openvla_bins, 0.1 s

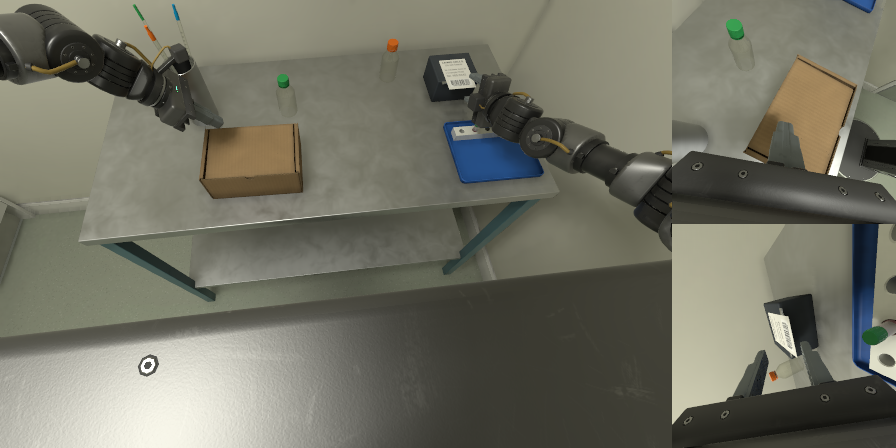R 351 -350 802, -11 -65 75, 5 75 65, 46. L -268 -230 696, 54 17 83, 34 85 -40, 0. Base. Camera 689, 0 -42 -91

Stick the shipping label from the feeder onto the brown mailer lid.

127 122 134 128 128 128 107 128 128 128 128 128 128 0 128 128 128
